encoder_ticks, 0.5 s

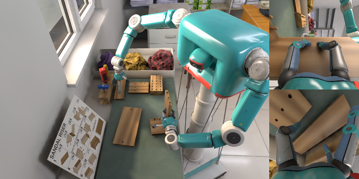R joints 49 66 -89 80 -96 47 -124, 406 -463 64, 0 -1 -100, 88 -48 0, 86, tips 0 -50 123, 96 0 109, 0 50 123, -96 0 109. L joints 21 15 -43 65 -61 79 -64, 286 -8 153, -43 -90 -1, 63 -31 71, 19, tips 0 19 122, 20 0 122, 0 -14 122, -13 0 122. Torso joints 632. Base. Camera 755 663 1090, -27 -68 -68, -90 43 -7
2605,2796,1031,2954,958,2586,635,86,0,-50,123,96,0,109,0,50,123,-96,0,109,2285,2217,1556,2791,1360,2943,1319,19,0,19,122,20,0,122,0,-14,122,-13,0,122,632,0,0,2048

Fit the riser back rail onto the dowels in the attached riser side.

2583,2776,1034,2904,972,2567,596,86,0,-50,123,96,0,109,0,50,123,-96,0,109,2284,2217,1554,2790,1355,2938,1321,4,2,-7,105,-22,-2,80,6,25,87,23,-3,89,632,0,0,2048
